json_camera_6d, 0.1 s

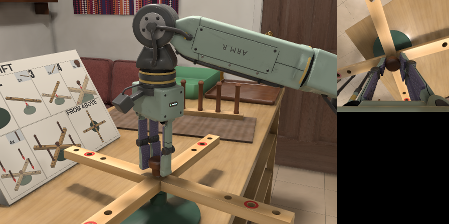R -20 92 629, -1 95 31, -64 -24 73, 33. Base. Camera 400, 0 -95 -31
{"arm": {"position": [-0.020, 0.092, 0.629], "rotation": [-0.766, 0.192, -0.614, -0.643, -0.238, 0.728], "gripper": 0.033}, "base": [0.000, 0.000, 0.000]}

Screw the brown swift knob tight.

{"arm": {"position": [-0.020, 0.093, 0.629], "rotation": [-0.986, 0.047, -0.159, -0.166, -0.306, 0.938], "gripper": 0.028}, "base": [0.000, 0.000, 0.000]}
